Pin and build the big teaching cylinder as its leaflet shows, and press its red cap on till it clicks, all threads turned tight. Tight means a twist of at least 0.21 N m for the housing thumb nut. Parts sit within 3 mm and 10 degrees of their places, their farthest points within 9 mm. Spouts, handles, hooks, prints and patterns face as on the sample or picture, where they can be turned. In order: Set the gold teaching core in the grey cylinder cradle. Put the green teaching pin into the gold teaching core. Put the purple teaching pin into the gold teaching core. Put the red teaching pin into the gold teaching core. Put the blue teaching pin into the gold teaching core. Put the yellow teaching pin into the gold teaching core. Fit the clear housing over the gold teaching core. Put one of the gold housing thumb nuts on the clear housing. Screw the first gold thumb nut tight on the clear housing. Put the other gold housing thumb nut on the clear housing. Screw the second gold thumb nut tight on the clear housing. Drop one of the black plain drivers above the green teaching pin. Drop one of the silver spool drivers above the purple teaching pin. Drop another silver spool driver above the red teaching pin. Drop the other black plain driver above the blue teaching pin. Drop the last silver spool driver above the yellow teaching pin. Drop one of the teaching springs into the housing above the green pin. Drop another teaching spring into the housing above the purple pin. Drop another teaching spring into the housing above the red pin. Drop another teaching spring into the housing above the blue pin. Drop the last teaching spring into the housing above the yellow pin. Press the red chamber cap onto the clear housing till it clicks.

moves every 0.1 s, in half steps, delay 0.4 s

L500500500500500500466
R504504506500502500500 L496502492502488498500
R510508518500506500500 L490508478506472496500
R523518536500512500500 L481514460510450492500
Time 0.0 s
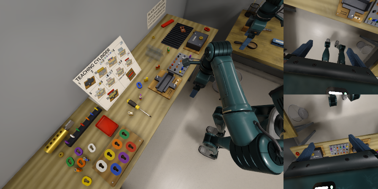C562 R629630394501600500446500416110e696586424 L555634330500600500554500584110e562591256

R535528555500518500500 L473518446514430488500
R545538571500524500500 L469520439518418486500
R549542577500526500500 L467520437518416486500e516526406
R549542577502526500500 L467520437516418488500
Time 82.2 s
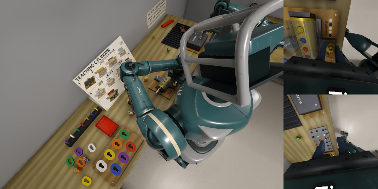C562 R597655430500600500582500442040e657618389 L544694371500600500570500429027e476620344

hold
hold
L500500500500474500500e506490502
L500500500500430500500
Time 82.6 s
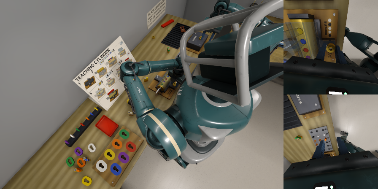C562 R597655430500600500582500442040e657618389 L544694371500600500567500425029e476620344

L502500500500396500500
L502500500500384500500
L500500500500384500500
L500500500500384500500
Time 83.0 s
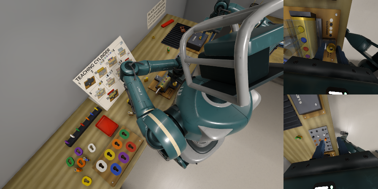C562 R597655430500600500582500442040e657618389 L543694371500600500575500434036e476619344

L500500500500386500500
L500500500500386500500
L500500500500382500500
L500500500500382500500
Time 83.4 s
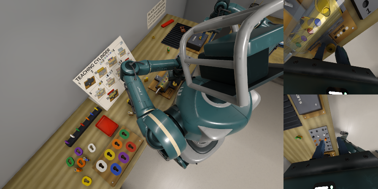C562 R597655430500600500582500442040e657618389 L544694371500600500599500511036e477618344

L500500500500384500500
L500500500500386500500
L500500500500384500500
L500500500502384500500
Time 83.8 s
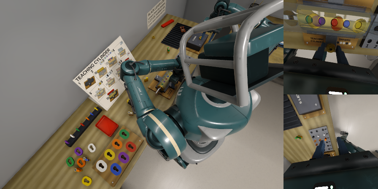C562 R597655430500600500582500442040e657618389 L544694371500600500559500581036e477618344

L500500500502382500500
L500500500500384500500
L500500500500384498500
L500500500500384500500
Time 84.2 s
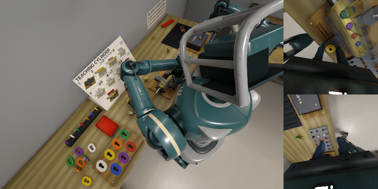C562 R597655430500600500582500442040e657618389 L544694371500600500480500598036e477618344

L500500500500382500500
L500500500500384500500
L500500500500386500500
L500500500500384500500e498508500
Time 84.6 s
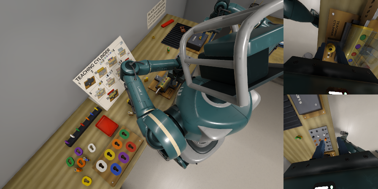C562 R597655430500600500582500442040e657618389 L544694371500600501414500551036e477618344

L500500500500384500500
L500500500500384500500
L500502500500384500500
L500500500500384500500
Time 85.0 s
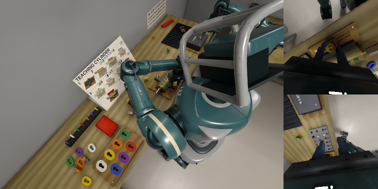C562 R597655430500600500582500442040e657618389 L544694371500600500405500470036e477618344

L500500500500408500500
L500500500500454500500
L500500500500488500500
hold
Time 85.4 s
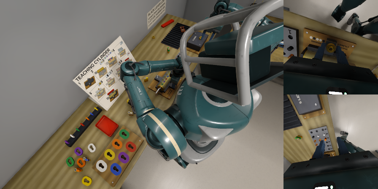C562 R597655430500600500582500442040e657617389 L544694371500600500459500409036e477620344

L500500500500500500465
hold
hold
hold
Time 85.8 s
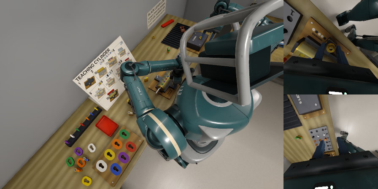C562 R597655430500600500582500442040e657617389 L544694371500600500489500401036e476620344

hold
hold
L500500500502526500500
L500500500500570500500
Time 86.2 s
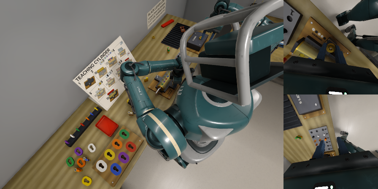C562 R597655430500600500582500442040e657617389 L544694371500600500489500401027e476620344

L500500500500602500500
L500500500500616500500
L500500500500616500500
L500500500500616500500
L500500500500616500500
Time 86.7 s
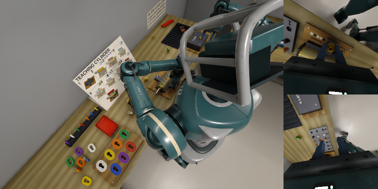C562 R597655430500600500582500442040e657617389 L544694371500600500458500409027e476620344

L500500500500616500500
L500500500500618500500
L500500500500618500500
L500500500500616500500
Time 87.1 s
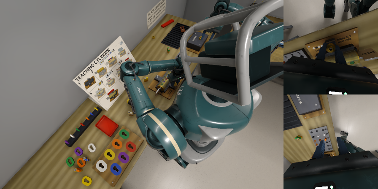C562 R597655430500600500582500442040e657617389 L544694371500600500405500470027e476620344

L500500500500616500500
L498500500500614500500
L498500500500616500500
L498500500500616502500
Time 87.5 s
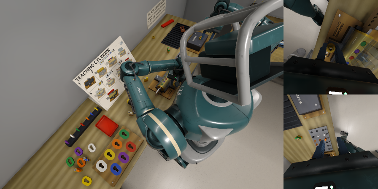C562 R597655430500600500582500442040e657617389 L544694371500600500414500551027e476620344

L498500500500616500500
L498500500500616500500
L498500500500616500500
L498500500500618502500
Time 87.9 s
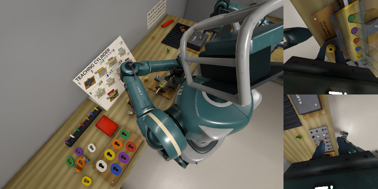C562 R597655430500600500582500442040e657617389 L544694371500600500480500598027e476620344

L498500502502616500500
L498500502500614500500
L498500502500616500500
L500500502502616500500
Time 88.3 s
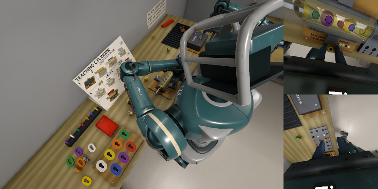C562 R597655430500600500582500442040e657617389 L544695371500600500560500580027e476620344

L500500502502616502500
L500500502500618500500
L500500502500618500500
L500500502500592500500
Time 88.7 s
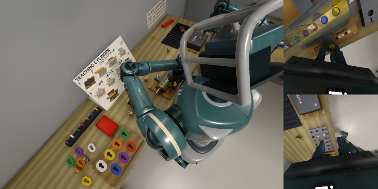C562 R597655430500600500582500442040e657617389 L544695371500600500600500510027e476620344

L500500502500546500500
hold
hold
L500500502502500500510
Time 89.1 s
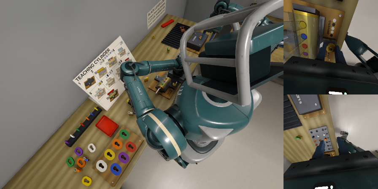C562 R597655430500600500582500442040e657617389 L544695371500600500574500433027e476619344

L500500502502500500508
hold
hold
L500500498500492500500
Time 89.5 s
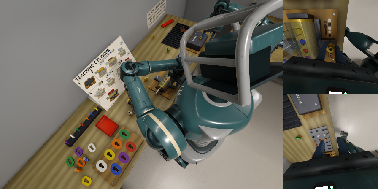C562 R597655430500600500582500442040e657617389 L544695371500600500566500425027e476619344

L500500498500456500500
L500500500500416500500
L500500500500396500500
L500500500500392500500e500498500
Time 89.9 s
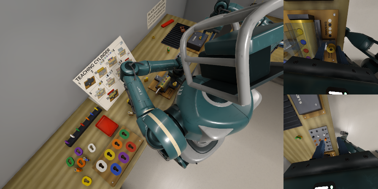C562 R597655430500600500582500442040e657617389 L544695371500600501566501425035e476619344

L500500500500392498500
L500500500500392498500
L500500500500390500500
L500500500500390500500e506492502
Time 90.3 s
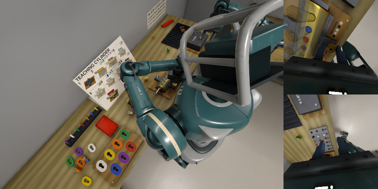C562 R597655430500600500582500442040e657617389 L543695371500600501597501474035e476620344

L502500500500392500500
L500500500500392498500
L500500500500394498500
L500500500500394500500
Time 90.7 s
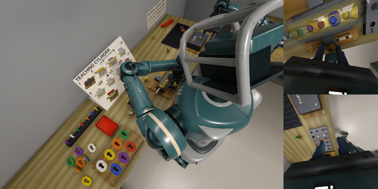C562 R597655430500600500582500442040e657617389 L543695371500600501587500550035e476620344

L500500500500392500500
L500500500500392500500
L500500498500392500500
L500500500500394500500
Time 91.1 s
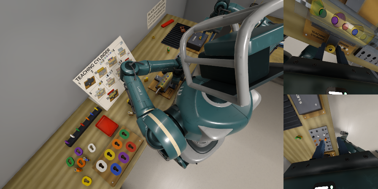C562 R597655430500600500582500442040e657618389 L544695371500600501527499596035e476619344

L500500500500392500500
L500500500500392500500
L500500500500392500500
L500500500500394500500
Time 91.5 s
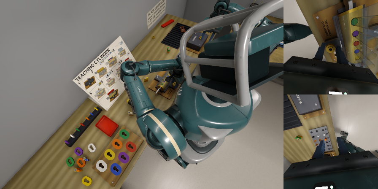C562 R597655430500600500582500442040e657618389 L544695371500600500451499587035e477619344

L500500500502390500500
L500500500502392500500
L500500500500394500500
L500500500500392498500
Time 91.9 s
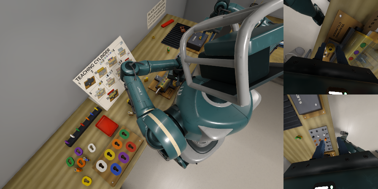C562 R597655430500600500582500442040e657618389 L544695371500600500404500529035e477619344

L500500500500392498500
L500500500500392500500
L500500500500392500500
L500500500500400500500
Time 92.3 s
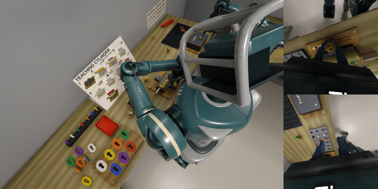C562 R597655430500600500582500442040e657618389 L544695371500600500412500453035e477619344

L500500500500436500500
hold
L500500500500496500500
L500500500500500500465
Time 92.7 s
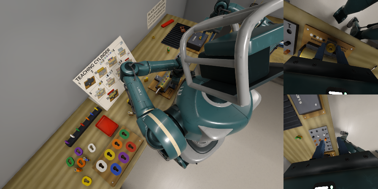C562 R597655430500600500582500442040e657618389 L544695371500600501470501405035e476620344

hold
hold
hold
L500500500500508500500
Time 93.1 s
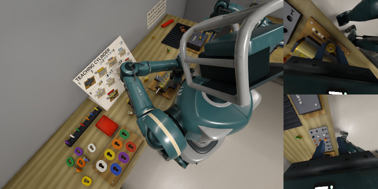C562 R597655430500600500582500442040e657618389 L544695371500600501490501401035e476620344

L500500500500546500500
L500500500500590500500
L500500500500612500500
L500500500500614500500
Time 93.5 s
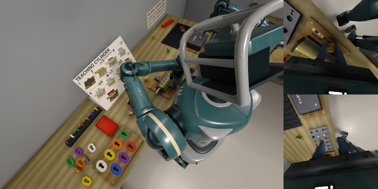C562 R597655430500600500582500442040e657618389 L544695371500600501489501401027e476620344

L500500500500616500500
L500500500500616502500
L500500500500618502500
L500500500500618500500
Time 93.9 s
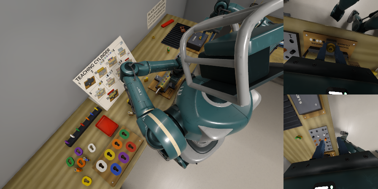C562 R597655430500600500582500442040e657618389 L544695371500600501433501426027e476620344

L500500500500618500500
L500500500500618502500
L500500500500616502500
L498500500500616500500
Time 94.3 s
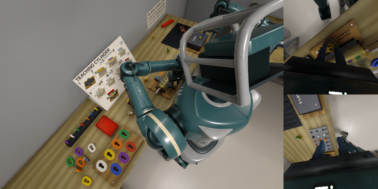C562 R597655430500600500582500442040e657618389 L544695371500600501400500500027e476620344

L498500500500616500500
L498500500500616502500
L498500500500616500500
L498500500500618500500
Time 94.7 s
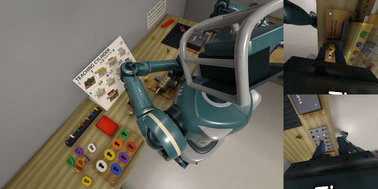C562 R597655430500600500582500442040e657618389 L544695371500600500433500575027e476620344

L498500500502618500500e500494500
L498500500502616500500
L498500502500616502500
L498500502500616502500
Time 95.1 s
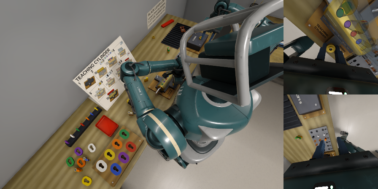C562 R597655430500600500582500442040e657618389 L544695371500600500511500599027e476620344

L498500502500616500500
L498500502500616500500
L500500502500616500500
L500500502502616500500
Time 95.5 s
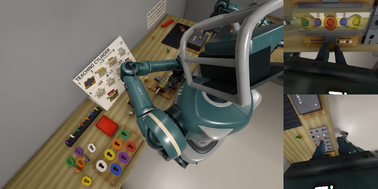C562 R597655430500600500582500442040e657618389 L544695371500600500575500566027e477619344

L500500502502616500500
L500500502500610500500
L500500502500568500500
L500500502500528500500
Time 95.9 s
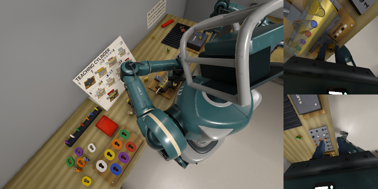C562 R597655430500600500582500442040e657618389 L544695371500600500598500479027e477619344

hold
hold
L500500502500498500510
L500500502500498500508
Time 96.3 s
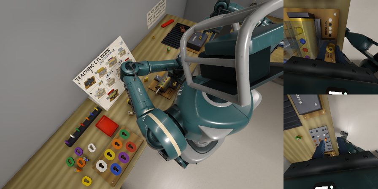C562 R597655430500600500582500442040e657618389 L544695371500600500567500426027e476619344

hold
hold
L500500498500492500500
L500500498500456500500
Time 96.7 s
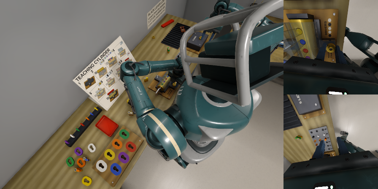C562 R597655430500600500582500442040e657618389 L544695371500600500566500425028e476619344

L500500500500418500500
L500500500500398500500
L500500500500392500500
L500500500500392500500
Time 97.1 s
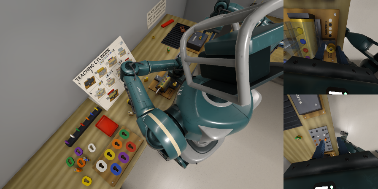C562 R597655430500600500582500442040e657618389 L544695371500600500571500429035e476619344

L500500500500394500500e500496500
L500500500500392500500
L500500500500392500500
L500502500500392500500
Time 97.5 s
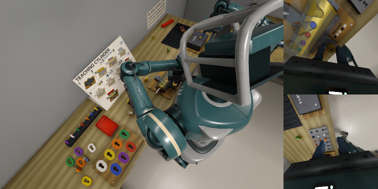C562 R597655430500600500582500442040e657618389 L544695371500600500600500494035e476620344

L500500500500392500500
L500500500500392500500
L500500500502392500500
L500500500502392500500
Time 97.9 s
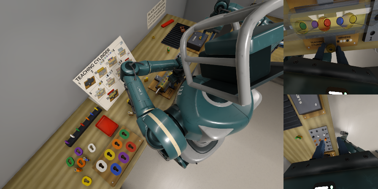C562 R597655430500600500582500442040e657617389 L544695371500600500575500566035e477619344

L502500500500392498500e502494500
L502500500500392498500
L500500500500390500500
L500500500500392500500
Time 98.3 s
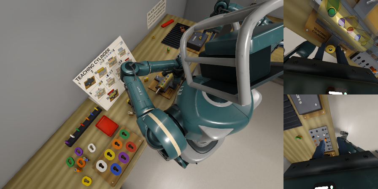C562 R597655430500600500582500442040e657617389 L543695371500600501508499600035e477620344

L500500500500392500500
L500500500500392500500
L500500500500392500500
L500500500500392500500
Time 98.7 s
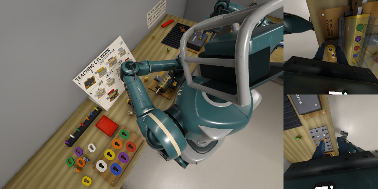C562 R597655430500600500582500442040e657618389 L544695371500600501443500582035e477619344

L500500500500392500500
L500500500500394500500
L500500500500392500500
L500500500500390500500
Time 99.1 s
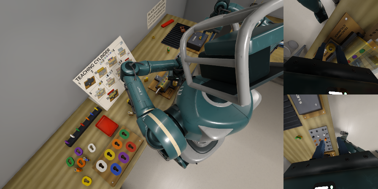C562 R597655430500600500582500442040e657618389 L544695371500600501400500508035e477620344

L500500500500392500500
L500500500500394500500
L500500500500398500500
L500500500500436500500
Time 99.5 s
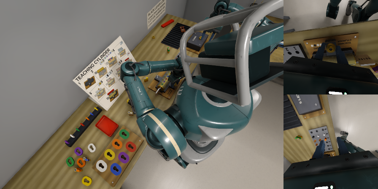C562 R597655430500600500582500442040e657618389 L544695371500600500417500444035e477620344

L500500500500474500500
hold
L500500500500500500465
hold
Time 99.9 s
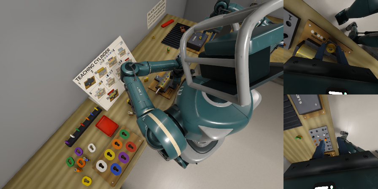C562 R597655430500600500582500442040e657618389 L544695371500600500479500402035e476621344

hold
hold
L500500500500508500500
L500500500500548500500
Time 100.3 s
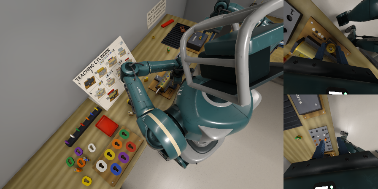C562 R597655430500600500582500442040e657618389 L544695371500600500490500400030e476621344

L500500500500590500500
L500500500500610500500
L500500500500616500500
L500500500500616500500
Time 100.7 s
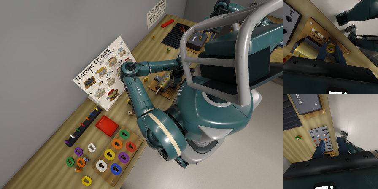C562 R597655430500600500582500442040e657618389 L544695371500600500485500401027e476621344

L500500500500614500500
L500500500500616500500
L500500500500618500500
L500500500500616500500
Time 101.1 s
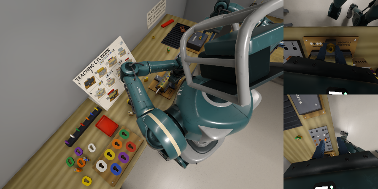C562 R597655430500600500582500442040e657618389 L544695371500600500419500442027e476620344

L500500500500616500500
L500500500500618500500
L500500500500618500500
L500500500500618502500
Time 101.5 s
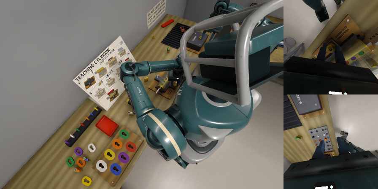C562 R597655430500600500582500442040e657618389 L544695371500600501401500510027e476620344

L500500500500616502500
L500500500500616500500
L500500500500616500500
L500500500500618500500
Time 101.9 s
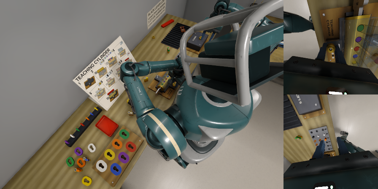C562 R597655430500600500582500442040e657618389 L544695371500600500450500587027e476620344

L500500500500616500500
L500500500500616500500
L500500500500616500500
L500500500500616500500
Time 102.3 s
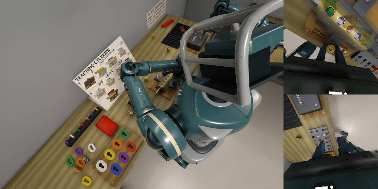C562 R597655430500600500582500442040e657618389 L544695371500600500531500595027e477620344

L500500500500616500500
L500500500500616500500
L500500500500618500500
L500500500500616500500
